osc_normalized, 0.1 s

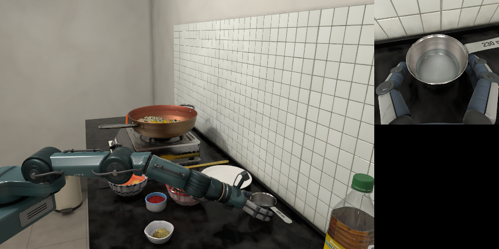R 391 -732 24, 53 -73 -43, -81 -58 0, 92, tips 0 -54 122, 10 53 123, -10 53 123. Camera -405 -855 536, 86 41 -30, 43 -90 0

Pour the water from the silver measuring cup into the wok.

[0.000, 0.000, 0.000, 0.000, 0.000, 0.000, -0.64, 0.000, 0.038, 0.000, 0.000, -0.026, 0.001, 0.000, -0.026, 0.001]
